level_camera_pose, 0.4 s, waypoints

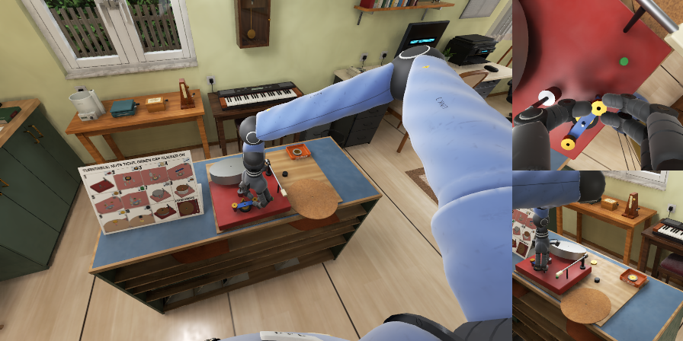R -9 735 527, 0 100 0, 78 0 -63, 13, tips 0 -20 159, 15 16 160, -15 15 160. Base. Head -7 46. Camera 1687, 0 72 69, 100 0 0
R498684382500600500578500437013t500500500i500500500m500500500 B500500500 E500500

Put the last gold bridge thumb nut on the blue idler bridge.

R498684382500600500508500400000t500505498i500494497m500495498
